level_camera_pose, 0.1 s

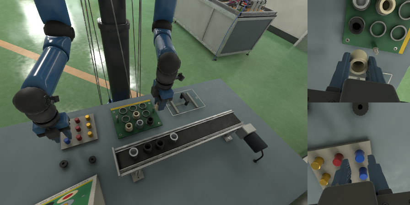R -297 550 249, 0 100 0, -92 0 -39, 32. L 83 492 403, 0 100 0, -39 0 92, 30. Base. Camera 614, 9 76 64, 99 -12 0
R426637312500600500408500461032 L521623351500600500461500592030 B500500500

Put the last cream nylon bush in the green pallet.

L512625359500600500461500592000
